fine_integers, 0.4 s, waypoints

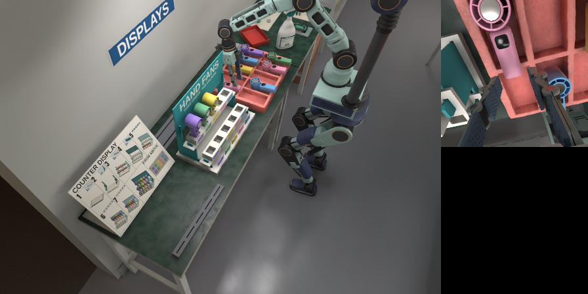R 473 232 116, -25 -1 -97, 0 -100 1, 45. Base. Camera -24 1387 1266, 27 -52 -81, -89 -45 0
47309,23232,11557,31101,62,-3950,4499,0,0,0

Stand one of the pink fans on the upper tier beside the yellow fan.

52902,23524,11421,30540,165,-7096,4499,-2,-11,0
